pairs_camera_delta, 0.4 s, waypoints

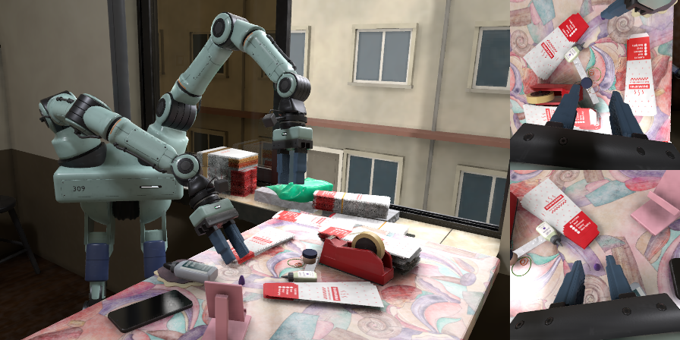R -42 184 998, 51 82 -26, -65 17 -74, 34. L 87 23 1098, -3 100 -6, -61 3 80, 45. Camera 485, 2 -97 -24

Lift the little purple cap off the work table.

R: position x=+15 y=+49 z=+0 rotation rx=-0.2 ry=+0.6 rz=-0.4 | L: position x=+0 y=+0 z=+0 rotation rx=-0.1 ry=+0.0 rz=-0.1
